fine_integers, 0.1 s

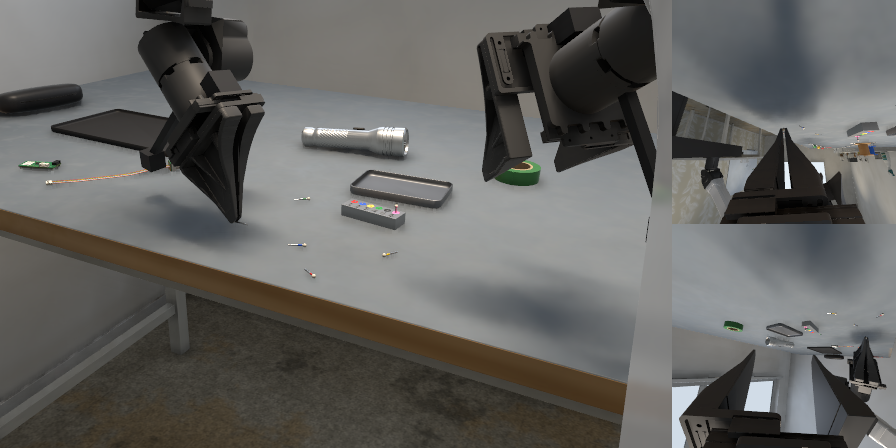R 630 -68 911, 45 68 -57, -84 54 -2, 75. L 517 201 829, -7 -73 -68, 100 -4 -7, 3. Camera 101 -252 1085, 73 55 -40, 61 -79 3
62992,-6845,91121,-10847,19514,5360,7500,51680,20096,82881,17651,17469,-8423,292

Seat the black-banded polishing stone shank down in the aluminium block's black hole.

62980,-6833,91107,-10848,19515,5364,7500,52870,19386,84767,16063,19537,-8815,156
